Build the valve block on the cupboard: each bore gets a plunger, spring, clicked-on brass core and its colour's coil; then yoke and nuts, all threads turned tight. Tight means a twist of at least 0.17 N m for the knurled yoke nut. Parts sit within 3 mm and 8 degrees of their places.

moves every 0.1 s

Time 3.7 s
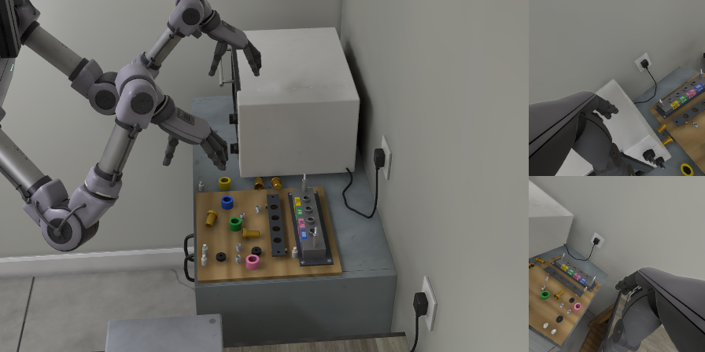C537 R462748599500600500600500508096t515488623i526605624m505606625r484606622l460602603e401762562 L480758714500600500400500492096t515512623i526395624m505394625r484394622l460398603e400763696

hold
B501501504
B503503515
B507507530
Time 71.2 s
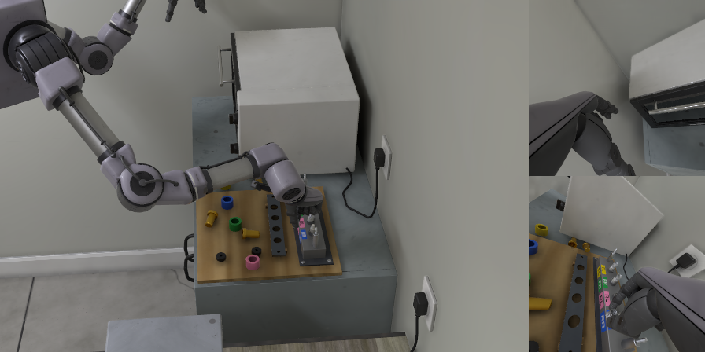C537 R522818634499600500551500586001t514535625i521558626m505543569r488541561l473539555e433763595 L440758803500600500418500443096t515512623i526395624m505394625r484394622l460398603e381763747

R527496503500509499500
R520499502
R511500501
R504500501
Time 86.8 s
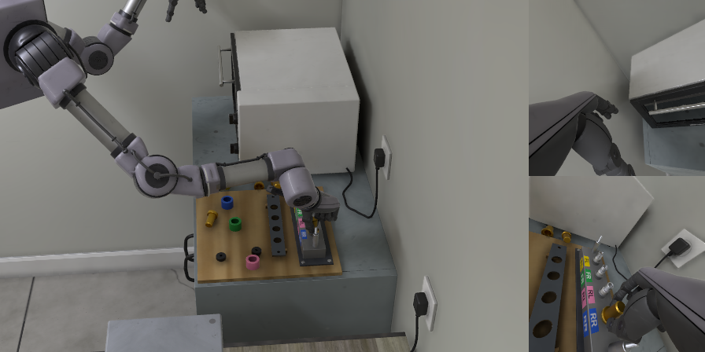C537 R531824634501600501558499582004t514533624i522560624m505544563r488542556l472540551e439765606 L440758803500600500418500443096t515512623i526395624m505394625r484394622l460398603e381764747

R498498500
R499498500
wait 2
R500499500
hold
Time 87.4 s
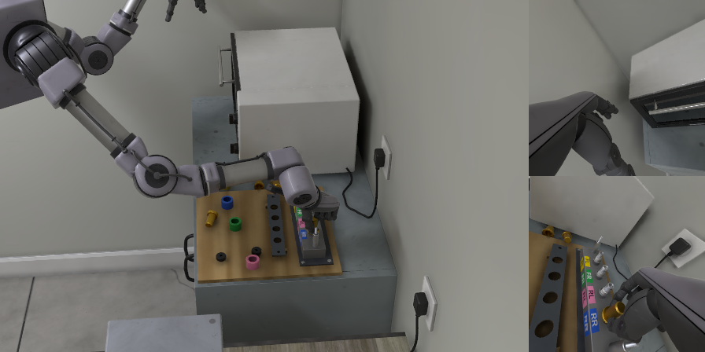C537 R531824634500600500558500582004t514533624i522561625m505544563r488542556l472540551e439765606 L440758803500600500418500443096t515512623i526395624m505394625r484394622l460398603e381763747

R500498500
hold
R500498500
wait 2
R500499500t502508498i499492497
R500500500t501500500i500499500
Rt500499500i500501500
R500501500
Rt500500499i500501500
Rt500499500i500501500
R500500500t500498500i500502500
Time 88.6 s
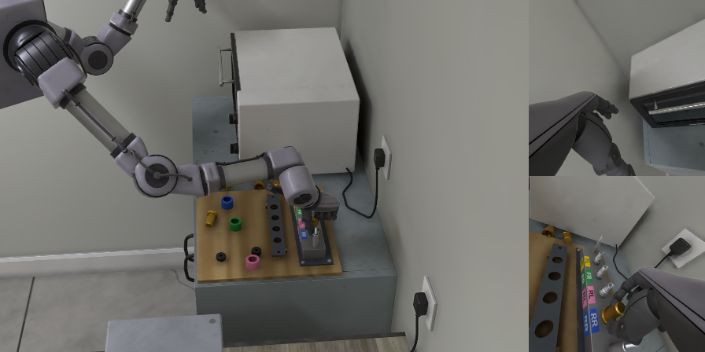C537 R531824634500600500558500582009t513530624i522564625m505544563r488542556l472540551e439765606 L440758803500600500418500443096t515512623i526395624m505394625r484394622l460398603e381763747

hold
Rt500498500m500499503r500499502l500499502
R500501500t501498500i500501500m500500506r500499505l500499504
Ri500501500m500498507r500498506l500499505
Rt501498501i500502501m500500506r500499506l500499505
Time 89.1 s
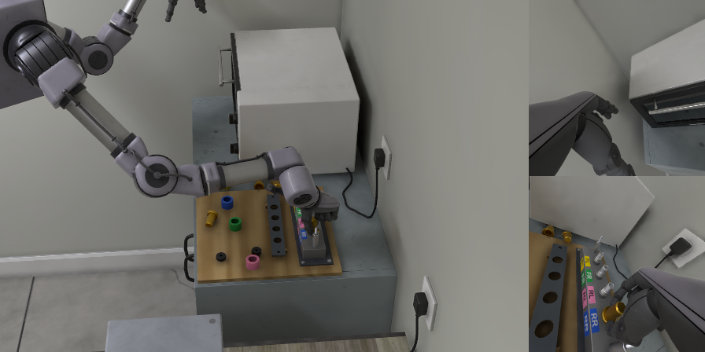C537 R531824634500600500558500582011t514528624i522565625m505543569r489540561l473538555e439765607 L440758803500600500418500443096t515512623i526395624m505394625r484394622l460398603e381763747

Rm500500505r500499505l500499504
Rm500501504l500499503
R500495500t500498500i500502500r500500502
R500486500l500500501
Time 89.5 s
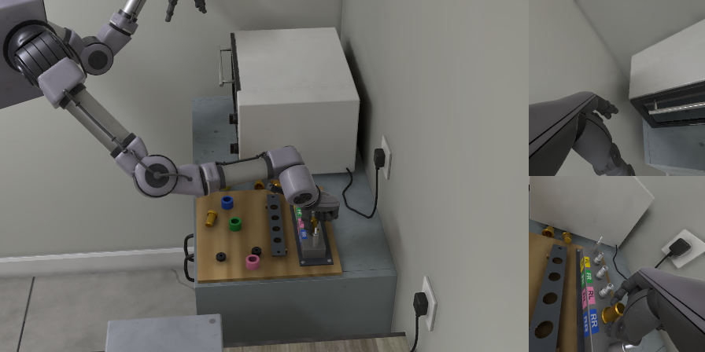C537 R531823635500600500558500582015t514526625i522567626m505544574r489540566l473537559e439764606 L440758803500600500418500443096t515512623i526395624m505394625r484394622l460398603e381763747

R498477504
R495472512500502501500t501499500
R491476523501507503500
R489486531502513504500
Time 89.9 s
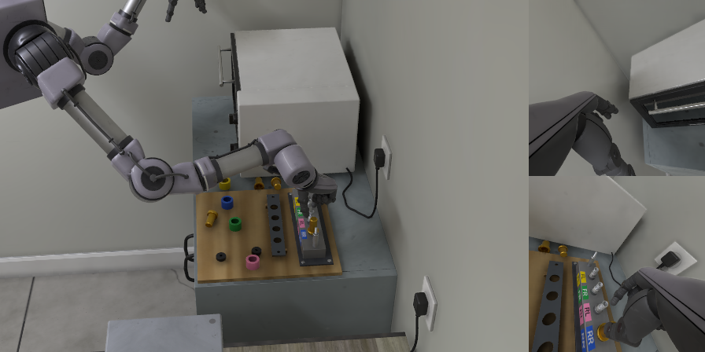C537 R529813639499600500561501579016t515525625i522568626m505544574r489540566l473537559e437764603 L440758803500600500418500443096t515512623i526395624m505394625r484394622l460398603e381763747

R487496535503516505500
R486500536504518506500
R488501534505519506500
R488502533505519505500
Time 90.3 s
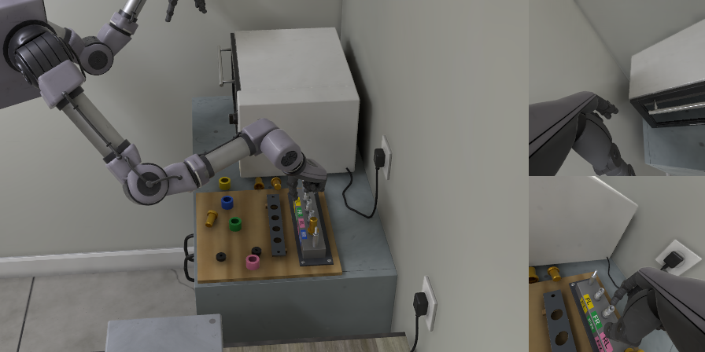C537 R523812655491599508580503559016t515525625i522568626m505544574r489540566l473537559e433771608 L440758803500600500418500443096t515512623i526395624m505394625r484394622l460398603e381763747

R487503532505518505500
R486504532505518505500
R487504532505519504500
R487503532505518503500
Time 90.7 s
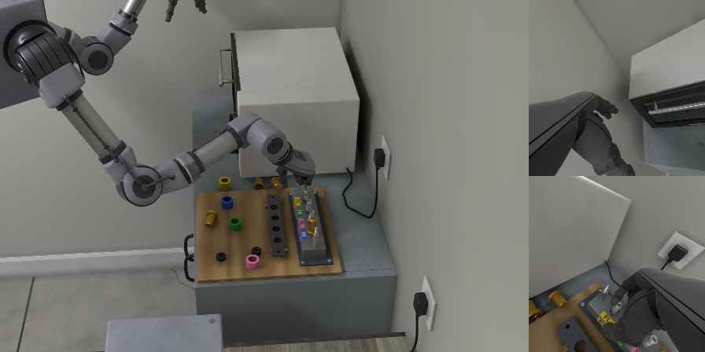C537 R517814669488598518593504537016t515525625i522568626m505544574r489540566l473537559e427779618 L440758803500600500418500443096t515512623i526395624m505394625r484394622l460398603e381763747

R487504532505518503500
R487506532506518503500
R487509532506518503500
R487512531506518502500
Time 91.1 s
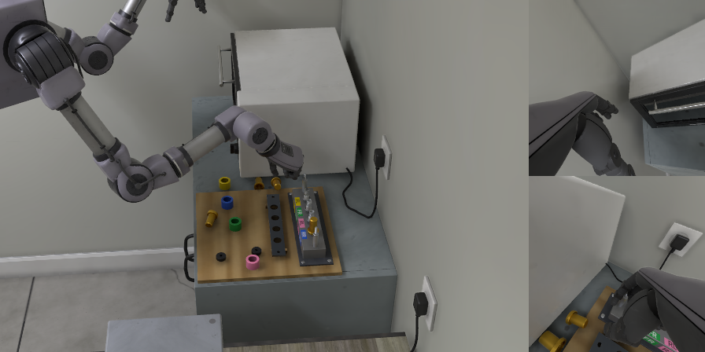C537 R512816682490595529599507512016t515525625i522568626m505544574r489540566l473537559e420785631 L440758803500600500418500443096t515512623i526395624m505394625r484394622l460398603e381763747

R488517528506517502500
R488524524506515501500
R491527517504512501500
R495526510502507500500
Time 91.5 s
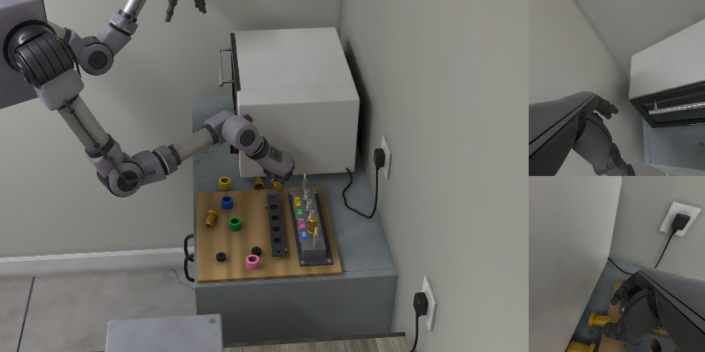C537 R508826691495593537599508493016t515525625i522568626m505544574r489540566l473537559e412788642 L440758803500600500418500443096t515512623i526395624m505394625r484394622l460398603e381763747

R499518504501503500500
hold
R500502500
R500500500
hold
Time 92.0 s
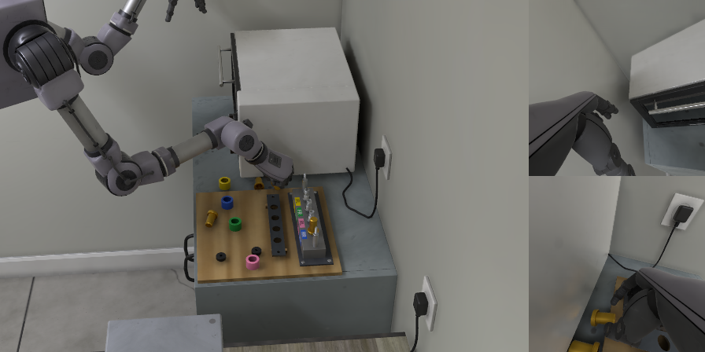C537 R508829692496593537599508491016t515525625i522568626m505544574r489540566l473537559e411789643 L440758803500600500418500443096t515512623i526395624m505394625r484394622l460398603e381763747

R500503500
R500507499
R500511499
R500514499
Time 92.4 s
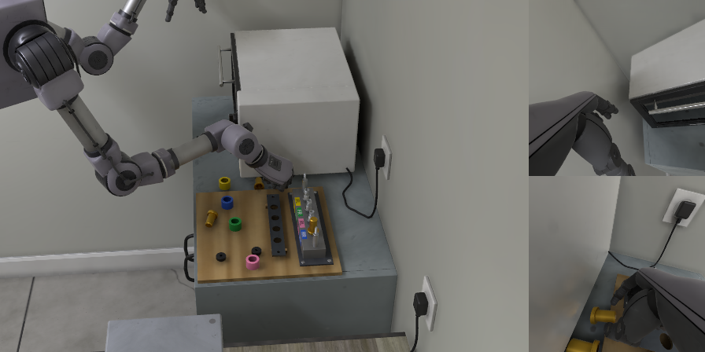C537 R508832692496593537599508492016t515525625i522568626m505544574r489540566l473537559e410789643 L440758803500600500418500443096t515512623i526395624m505394625r484394622l460398603e381763747

R500513500t500504500i500496500
R500510500t499508500i499492500
R500506500t499511500i499492500
Rt500505500i500494500
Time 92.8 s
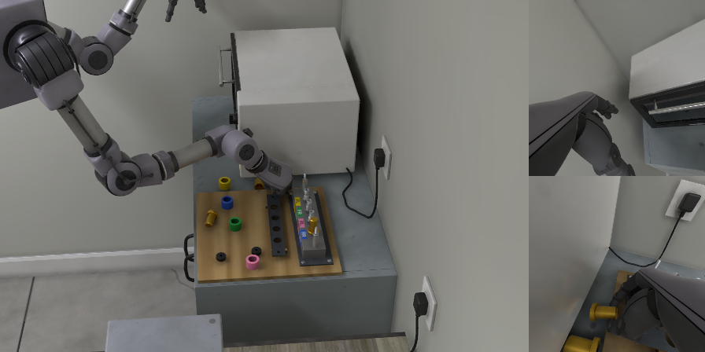C537 R508836692495593537599508492007t515531625i522562626m505544574r489540566l473537559e410789643 L440758803500600500418500443096t515512623i526395624m505394625r484394622l460398603e381763747

Rt501501499i500497499
Rt501502499i500496499m500500499r500500499l500500499
Rm500500498r500500498l500500498
Ri500497499m500500497
